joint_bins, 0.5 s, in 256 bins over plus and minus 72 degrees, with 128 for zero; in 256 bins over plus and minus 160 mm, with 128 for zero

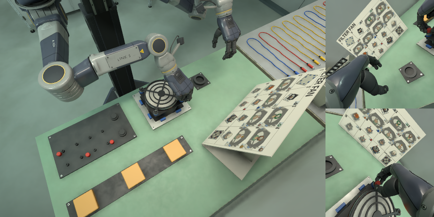R joints 4 86 -86 87 52 -76 65, 503 103 91, 0 0 -100, 94 35 0, 6, tips 16 37 124, 25 60 125, 6 57 125, -10 43 56, -22 42 51. L joints 77 58 -52 117 58 -99 15, 424 350 145, 1 0 -100, -100 0 -1, 62, tips 15 -8 124, 23 -85 125, 6 -85 125, -10 -40 66, -22 -39 60. Torso joints 550. Base. Camera 785 -153 680, -40 24 -88, 51 86 0

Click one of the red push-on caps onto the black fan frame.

128 128 128 128 128 127 128 0 128 128 127 128 128 128 127 127 127 128 128 128 128 128 128 128 128 128 128 128 128 128 164 128 128 128 128 128 128 128 128 128 128 128 128 128 128 128 128 128 128 128
